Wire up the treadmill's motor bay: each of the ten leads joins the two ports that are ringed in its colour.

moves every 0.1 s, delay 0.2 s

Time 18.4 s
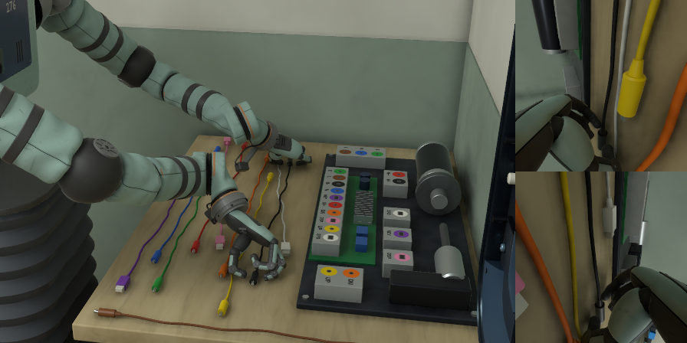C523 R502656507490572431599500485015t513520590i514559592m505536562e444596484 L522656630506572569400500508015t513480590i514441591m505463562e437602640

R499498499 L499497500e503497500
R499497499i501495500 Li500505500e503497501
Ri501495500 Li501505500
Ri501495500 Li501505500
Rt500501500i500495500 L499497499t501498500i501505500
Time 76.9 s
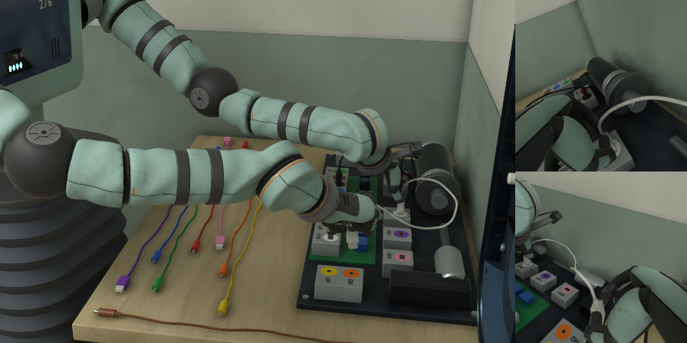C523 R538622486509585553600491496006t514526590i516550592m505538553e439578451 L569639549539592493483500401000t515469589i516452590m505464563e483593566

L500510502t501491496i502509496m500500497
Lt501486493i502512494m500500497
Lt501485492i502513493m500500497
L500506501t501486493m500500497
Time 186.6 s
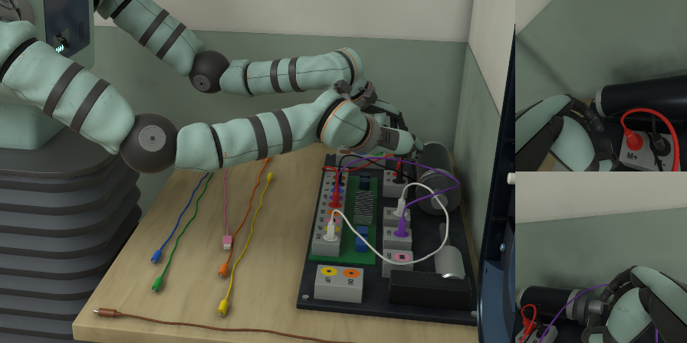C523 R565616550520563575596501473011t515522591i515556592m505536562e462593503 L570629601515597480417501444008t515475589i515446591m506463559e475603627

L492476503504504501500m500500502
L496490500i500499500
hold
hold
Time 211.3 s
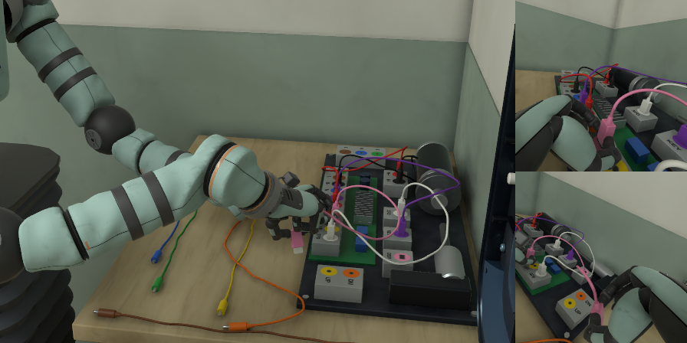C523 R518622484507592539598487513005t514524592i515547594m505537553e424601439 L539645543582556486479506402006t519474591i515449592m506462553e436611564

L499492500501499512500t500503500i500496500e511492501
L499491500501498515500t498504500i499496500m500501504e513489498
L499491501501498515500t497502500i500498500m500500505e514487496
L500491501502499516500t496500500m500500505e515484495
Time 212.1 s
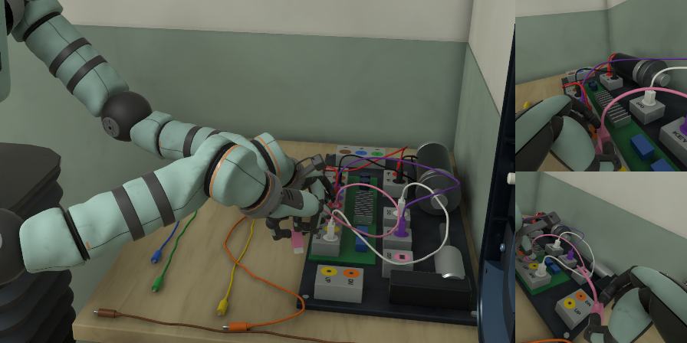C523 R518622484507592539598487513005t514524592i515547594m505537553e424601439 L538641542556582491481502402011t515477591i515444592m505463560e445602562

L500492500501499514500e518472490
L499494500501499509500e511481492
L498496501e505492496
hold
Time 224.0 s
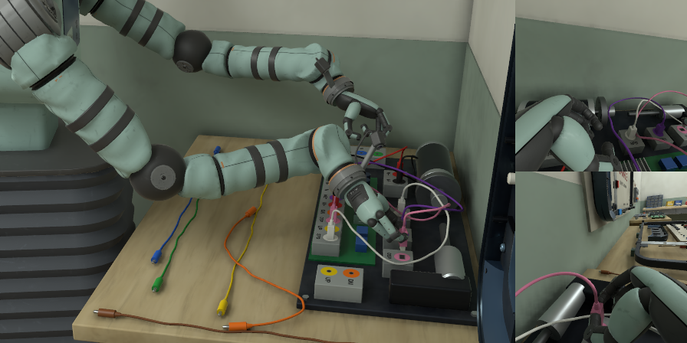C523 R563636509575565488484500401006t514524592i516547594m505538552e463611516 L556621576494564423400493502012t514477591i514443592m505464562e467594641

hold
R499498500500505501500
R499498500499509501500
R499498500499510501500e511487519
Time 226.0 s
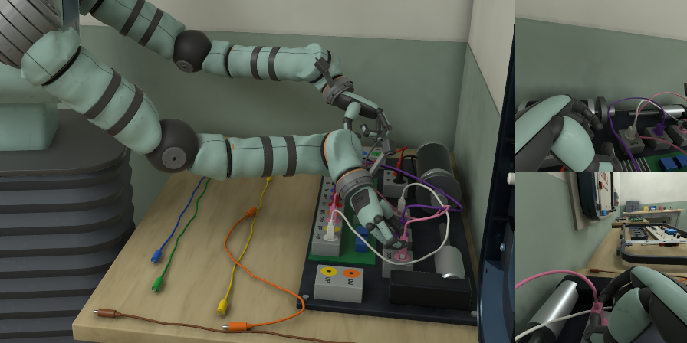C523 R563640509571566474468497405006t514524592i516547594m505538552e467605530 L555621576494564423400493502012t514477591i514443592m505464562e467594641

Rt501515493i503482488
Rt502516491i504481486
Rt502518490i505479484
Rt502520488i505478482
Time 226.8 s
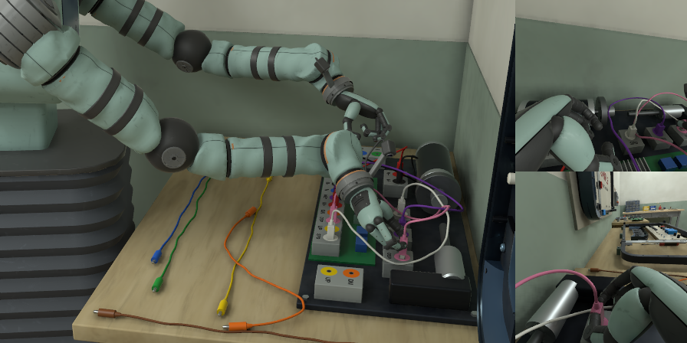C523 R563640509571566474468497405006t514524592i516547594m505538552e467605530 L556621576494564423400493502012t514477591i514443592m505464562e467593641

hold
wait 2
R499502499500500499500t504528480i507472472m500499501e501497504
R499505499500501498500t505530478i508471469e501496508
R498506500t505530477i508471468e502496507
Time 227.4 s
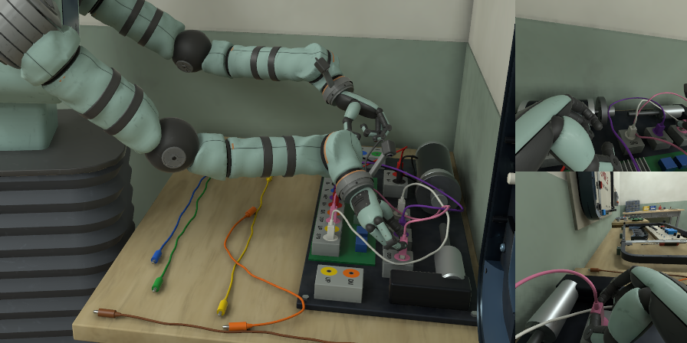C523 R563640509571565474468497405006t514524592i516547594m505538552e467605531 L556621576494564423400493502012t514477591i514443592m505464562e467593641

R499507500e502496504
R500507499e503496503
R499507499t504528479e502497502
R499506499e502497501
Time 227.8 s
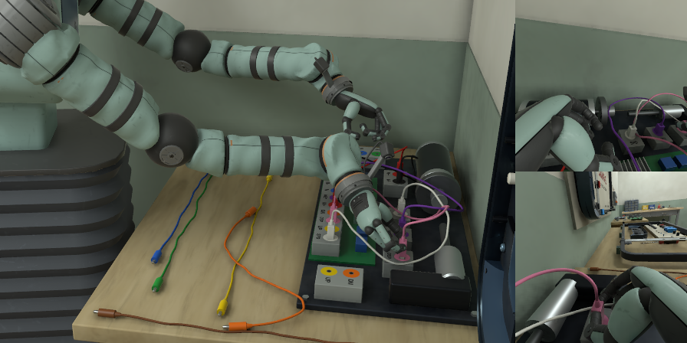C523 R563642509572564474467498406005t515526591i515549594m505537553e467603534 L555621576494563423400493502012t514477591i514443592m505464562e467594641

Re502497500
hold
hold
R498504498
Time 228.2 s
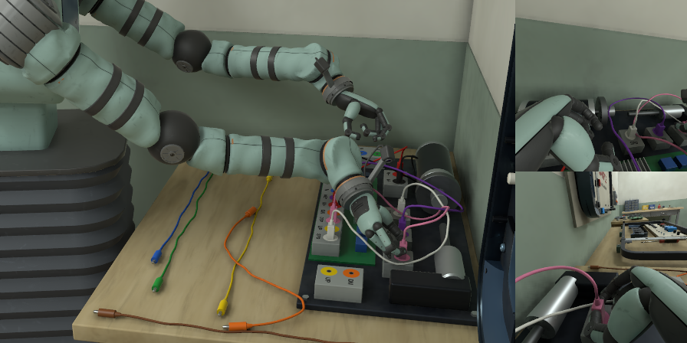C523 R563643510572564474467498406004t515526591i515550594m505537553e467603534 L555621576494563423400493502012t514477591i514443592m505464562e467594641

R498506499
Re502496501
Rt504528478
hold
hold
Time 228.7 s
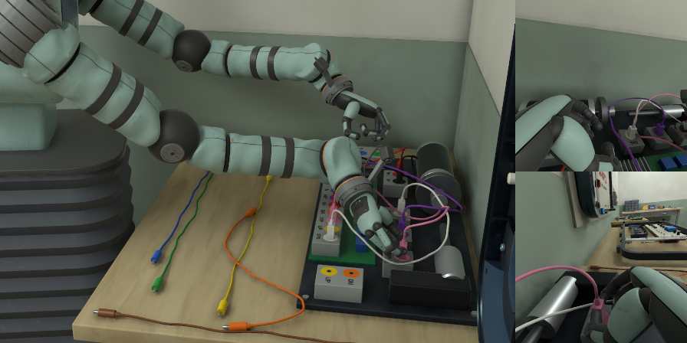C523 R563643510572564474467498406004t515527591i516550594m505537553e468602535 L555621576494563423400493502012t514477591i514443592m505464562e467593640

R499502499t501516491i503480487
R499499500500501500500t500499500i500499500
R499498500i500501500
R499498500500500501500t500498500i500502500
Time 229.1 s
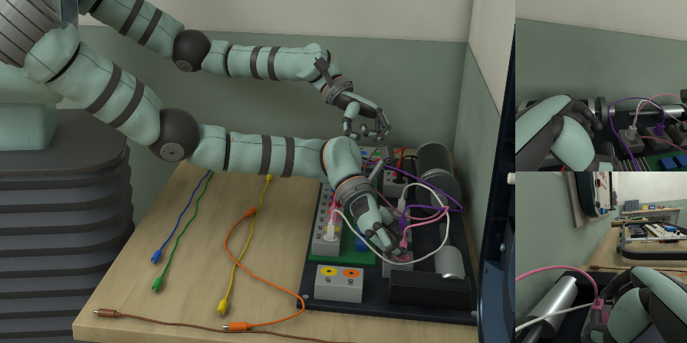C523 R563643510572564473467498406005t515526591i516550594m505537553e467602535 L555621576494563423400493502012t514477591i514443592m505464562e467593640

R499496500502498506500t500497500i500502500
R499493500504497512500t500497500i500502500e506495497
R499493500505496515500t500495500i499507498m500499503e509492494
R499493499505496515500t500498500i499506497m500500505e511490493
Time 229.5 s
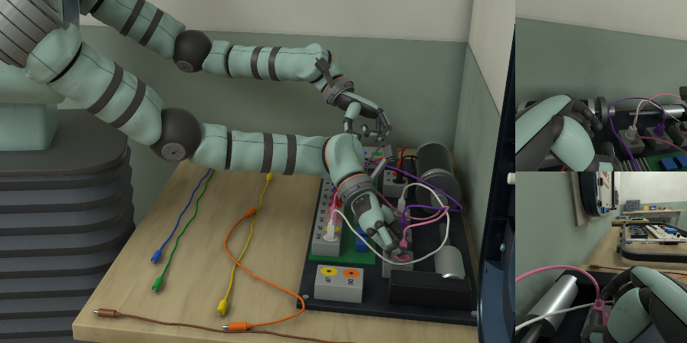C523 R563642510566571477469497405009t515523591i516553595m505537553e468602535 L556621576494564423400493502012t514477591i514443592m505464562e467594641

R499492499505496515500t500501500i499503498m500500505e513487493
R500493499505496516500i499499499m500500505e515485492
R500493499504496515500m500500504e518482491
R500494500504496515500m500500503e518479491
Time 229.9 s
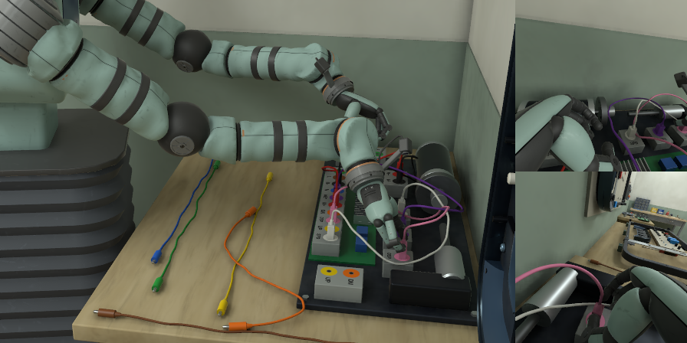C523 R563640510548586486476498403012t515522591i514557592m505537559e473597532 L556621576494564423400493502012t514477591i514443592m505464562e467593641

R500493499505496515500i500499500m500500502
R499494499505496515500t499500500
R498495500503498509500
hold
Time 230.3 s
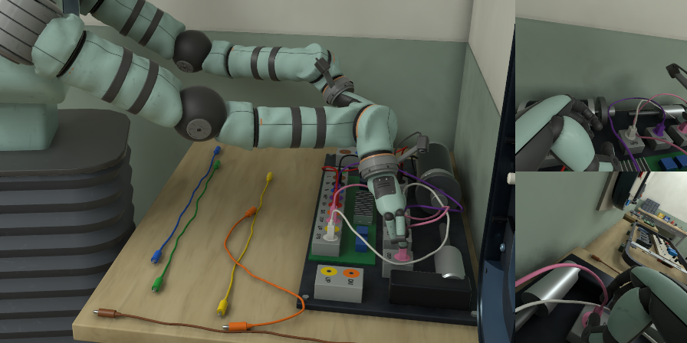C523 R563639510528596494482499402011t515523591i514556592m505537562e480588529 L556621576494564423400493502012t514477591i514443592m505464562e467594641

hold
hold
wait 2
R497498499
hold
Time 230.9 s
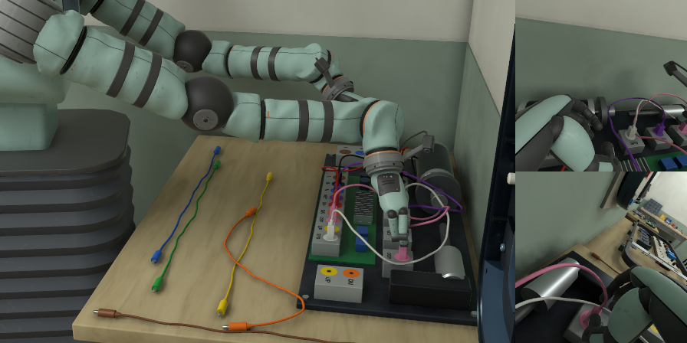C523 R563639510526596495482500402011t514523591i514556592m505537562e481586529 L556621576494564423400493502012t514477591i514443592m505464562e467594641

hold
hold
R497497500
R498496500
R498497500
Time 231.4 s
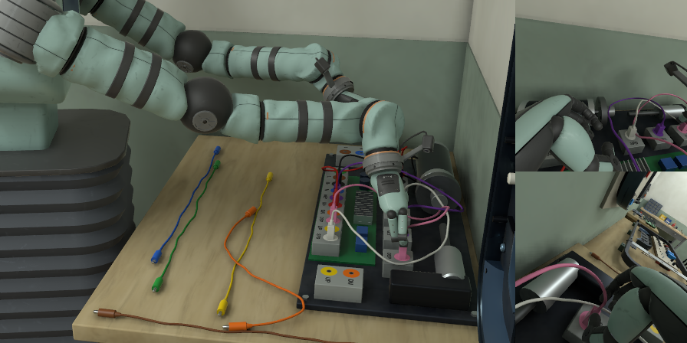C523 R563639510526596495482500402011t514523591i514556592m505537562e480587529 L556621576494564423400493502012t514477591i514443592m505464562e467594641

R496496501
R484486502
R472474504500499500500e474534511
R466468505499495502500e473533505
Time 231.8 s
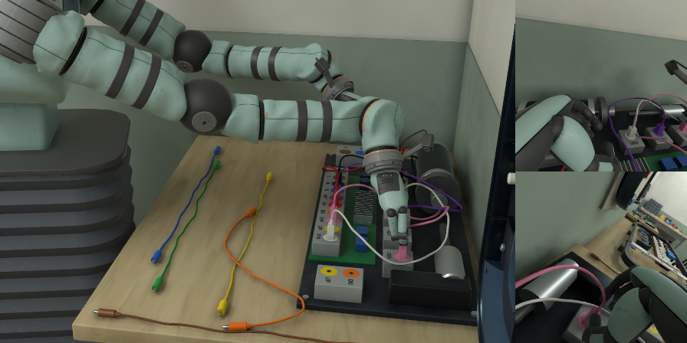C523 R562637510526596495482500402011t514523591i514556592m505537562e477592532 L556621576494564423400493502012t514477591i514443592m505464562e467594641

R467465506497490503500e478526499
R474463505496487504500e486517494
R483464503496486505500e495508491
R491477502498491504500e500503494
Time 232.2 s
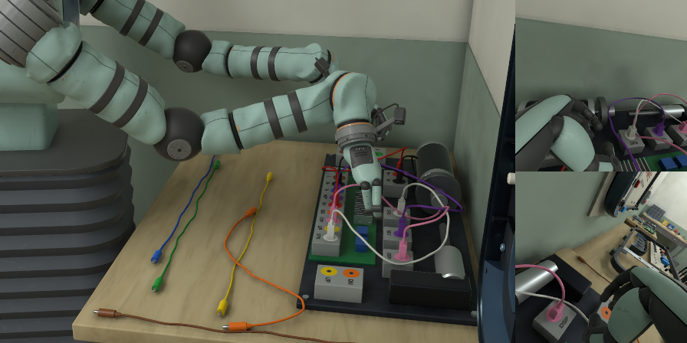C523 R548623512524597495493497400011t514523591i514556592m505537562e467604532 L555621576494563423400493502012t514477591i514443592m505464562e467593641

R496491501e501500498
R499497500500499500500
hold
hold
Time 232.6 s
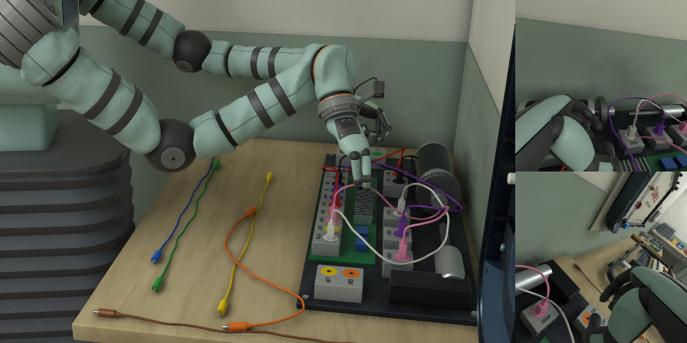C523 R545616513521598495504494400011t514523591i514556592m505537562e466605530 L556621576494564423400493502012t514477591i514443592m505464562e467593641

hold
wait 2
R500499500
hold
hold
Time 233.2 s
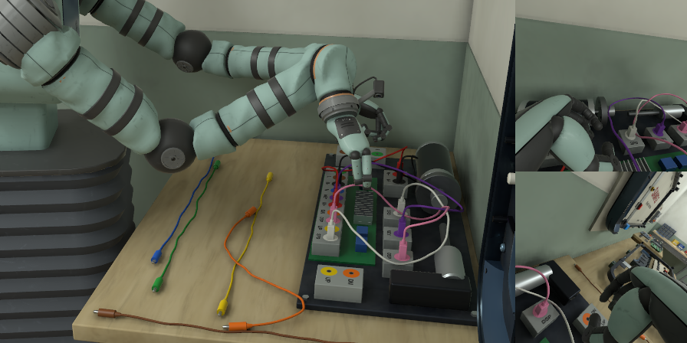C523 R545616513521598495504494400011t514523591i514556592m505537562e467605530 L556621576494564423400493502012t514477591i514443592m505464562e467594641

R499498500
hold
B497498500
B489491501
B477481501
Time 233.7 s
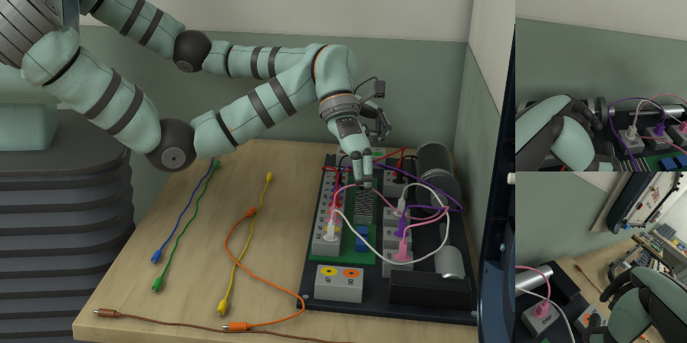C523 R545616513521598495504494400011t514523591i514556592m505537562e466605530 L556621576494563423400493502012t514477591i514443592m505464562e467594640

B467473501
B461468501
B461468502
B467472502
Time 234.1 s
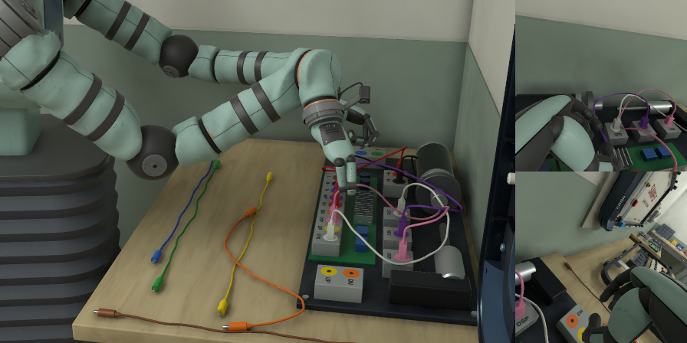C523 R533616502521598495505494400011t514523591i514556592m505537562e454605518 L543621564494563423400493502012t514477591i514443592m505464562e454594629

B477481501
B490492500
hold
hold
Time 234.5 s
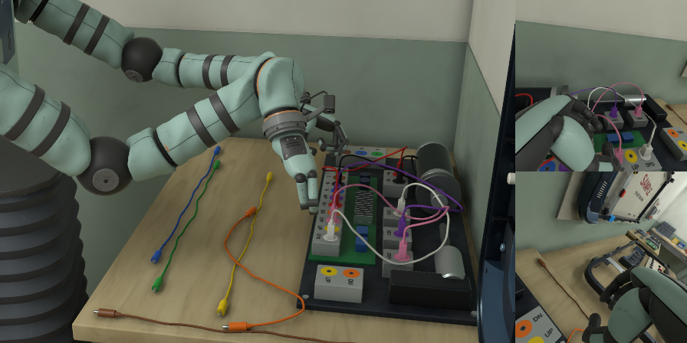C523 R523615491522598496505495400011t514523591i514556592m505537562e445605509 L532620554495564423400494502012t514477591i514443592m505464562e445593619

hold
hold
hold
hold
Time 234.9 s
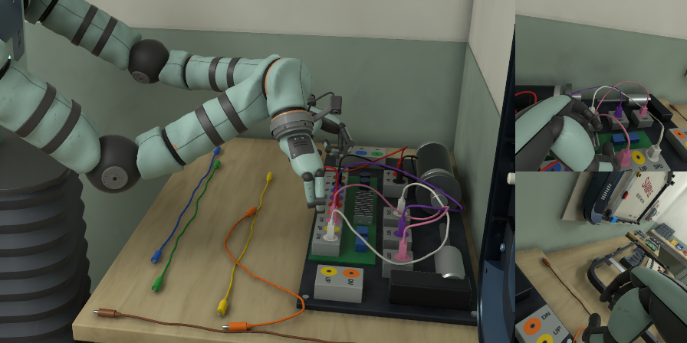C523 R525616493521598495505494400011t514523591i514556592m505537562e445605509 L535621556494563423400493502012t514477591i514443592m505464562e445594620

hold
hold
hold
R498499500498494503500t500498500i500502500 L497498500507502498500t500503500i500498500
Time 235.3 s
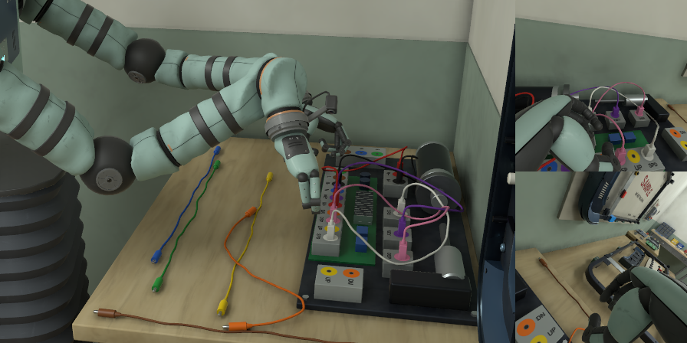C523 R524616492521598496505494400011t514523591i514556592m505537562e445605509 L534621555494564423400493502012t514477591i514443592m505464562e445593620

R496499498495487506500t500497500i500503500e500505483 L494497500514504496500
R494500497495485507500t500497500e499506480 L491497500516505495500
R493501496495485507500 L489498501516505495500
R492501497495484507500 L487499503516505496500
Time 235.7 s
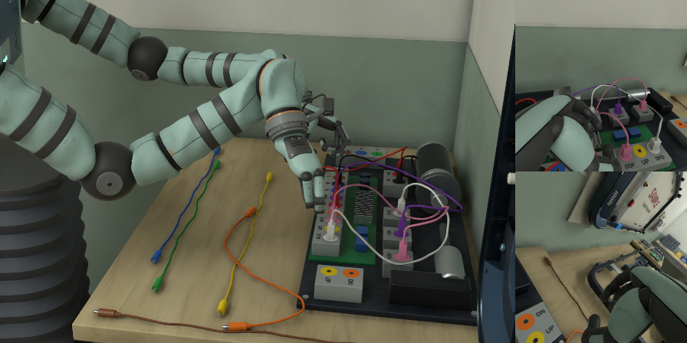C523 R523616492515599493520490403014t514521591i514558592m505537562e445607504 L532621556494575435400497506015t514480591i514441592m505464562e446592621

R491502497495485507500 L485499504516505496500
R489503495495485507500 L483498505515505496500
R487503494495485507500 L481498506515505496500
R486503494495485507500 L480500505516505496500
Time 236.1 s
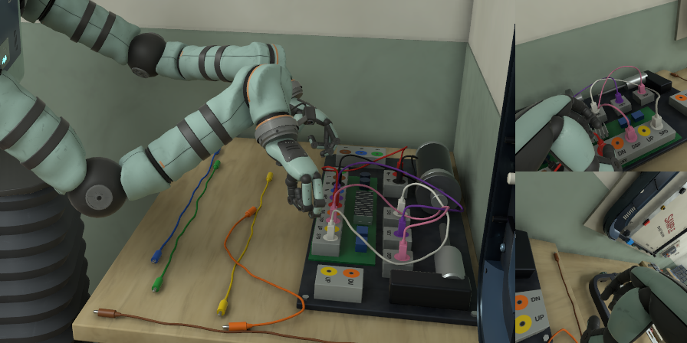C523 R519618490507599487544486411015t514520591i514559592m505537562e441611498 L526622558496589455401502513015t514480591i514441592m505464562e445592625

R486504493494485507500 L479502505516505495500
R486504493494485508500e491506479 L479505505516505495500
R486504494495485508500 L479509506516505496500
R486504494495485507500 L478513506516505497500
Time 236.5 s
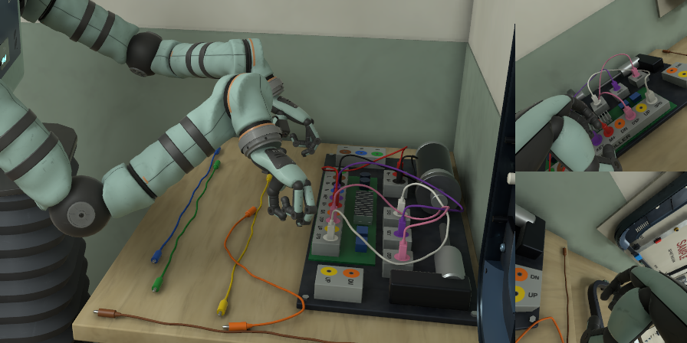C523 R513620487500598479565484425015t514520591i514559592m505537562e436615490 L518624561500597478402505521015t514480591i514441592m505464562e444593629

R486503493495485507500 L478516506516505496500
R487502494495486507500 L480516505516505496500
R488503495495486507500 L481515505516505496500
R488504495495485508500 L482514504516505496500
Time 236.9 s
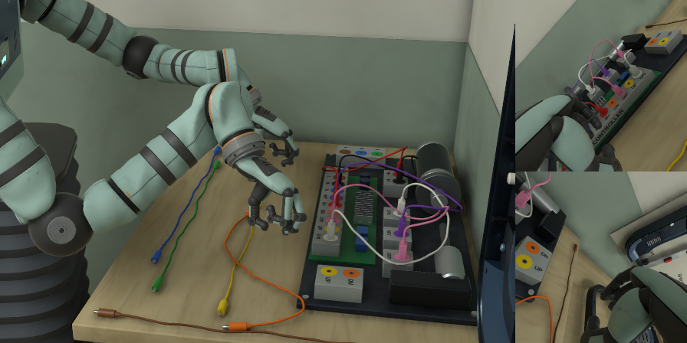C523 R507622484495595471581487443015t514520591i514559592m505537562e431617482 L509631565505600502404505529015t514480591i514441592m505464562e441595631

R489503495495485508500 L484513504516505496500
R491503496495485507500 L486512503515505496500
R493502498495485507500 L488512502515505495500
R494501499495485507500 L491517501516505495500
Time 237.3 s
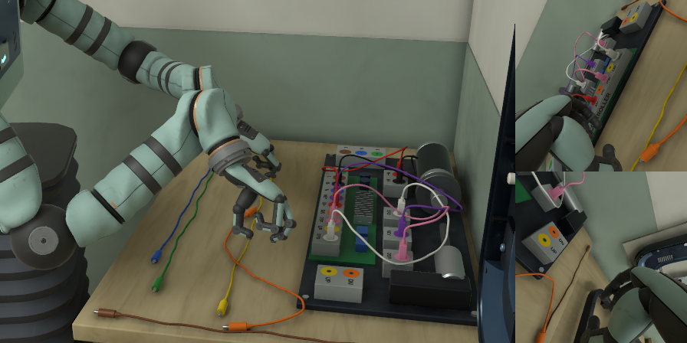C523 R503624481492592461593493465015t514520591i514559592m505537562e427618474 L503637567513596524407503537015t514480591i514441592m505464562e439598630

R496500499495486507500 L494521500515504496500
R498499500497492504500 L497514500509502498500
hold
hold
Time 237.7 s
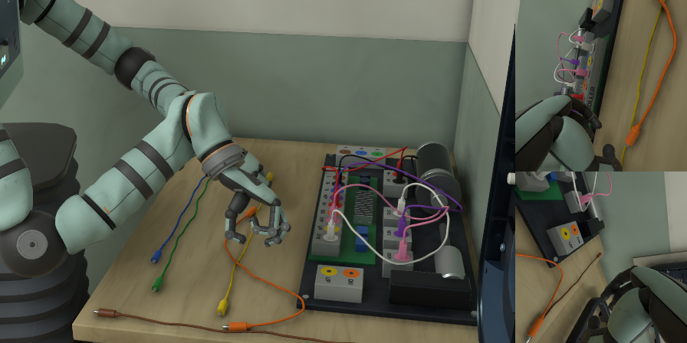C523 R502625481492588454599500483015t514520591i514559592m505537562e426617468 L500645567520588542410500543015t514480591i514441592m505464562e439600626

R499498501500500500500
L499499501501500499500e503497500
L499506499507501496500
L498512498513501493500
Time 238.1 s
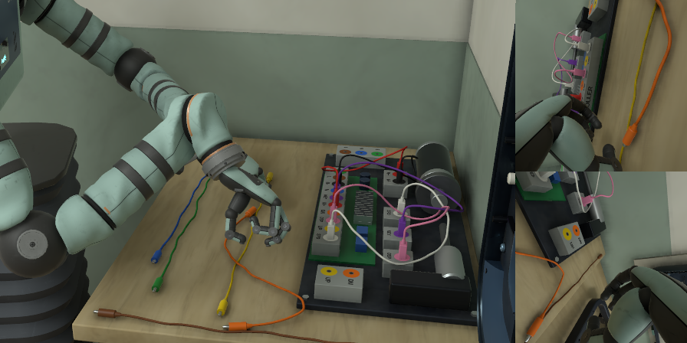C523 R502625481492588454599500483015t514520591i514559592m505537562e426617468 L500645568520588543410500543015t514480591i514441592m505464562e439600626

L498515498516501492500
L498515499515501492500
L498513500509501495500
L498511501
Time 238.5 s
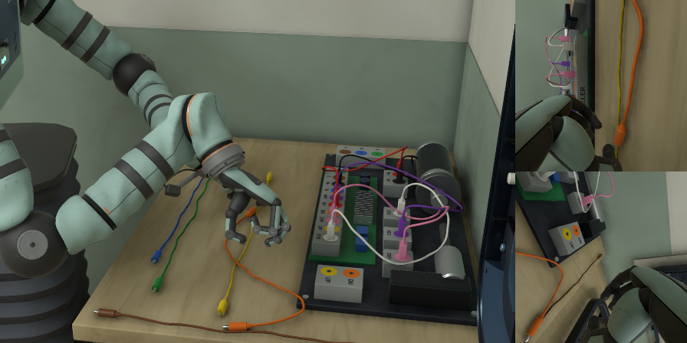C523 R502625481492588454599500483015t514520591i514559592m505537562e426617468 L500651567530574560410500544015t514480591i514441592m505464562e439602619

L495506502
L492501504
L489498506
L488498506
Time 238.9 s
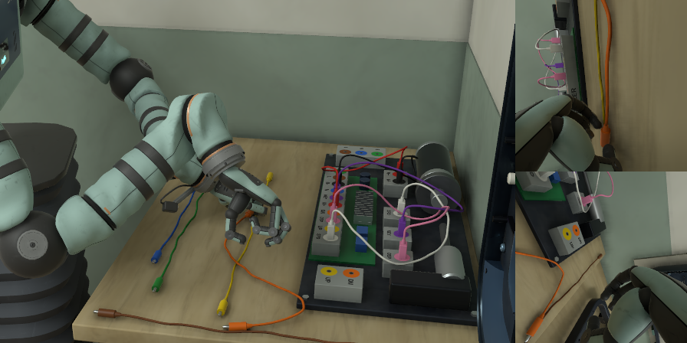C523 R502625481492588454599500483015t514520591i514559592m505537562e426617468 L499654568531572562411500545015t514480591i514441592m505464562e437604619

L488499507e497502508
L489499506i500500499
L493499504
L498498501
